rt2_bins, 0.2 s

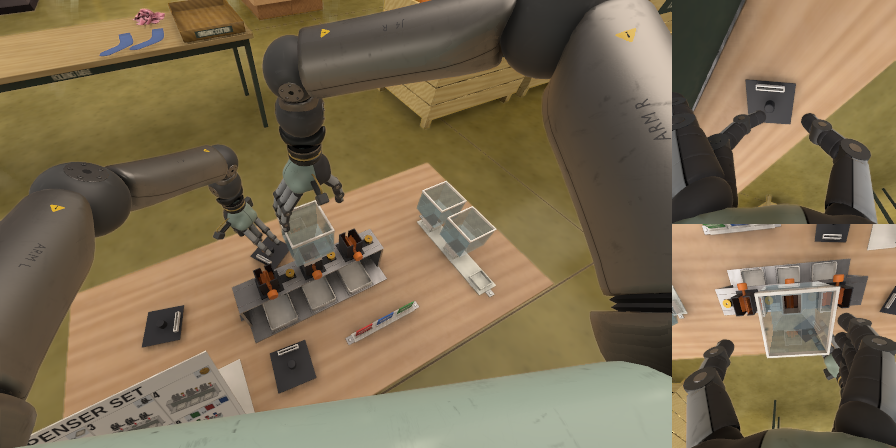R 532 -2 388, 1 0 -100, -34 94 0, 120, tips 0 -70 145, 23 68 147, 0 68 147, -23 68 147. L 648 204 140, 0 0 -100, 59 81 0, 41, tips 0 30 145, 23 -102 129, 0 -29 146, -23 -99 132. Base. Camera 130 -7 863, 59 -7 -80, -12 -99 0

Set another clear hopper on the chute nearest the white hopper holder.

0 133 113 132 128 128 128 15 128 129 128 128 128 128 128 128 128 128 128 128 128 128 128 128 128 128 171 128 128 128 128 128 128 128 128 128 128 128 128 128 128 128
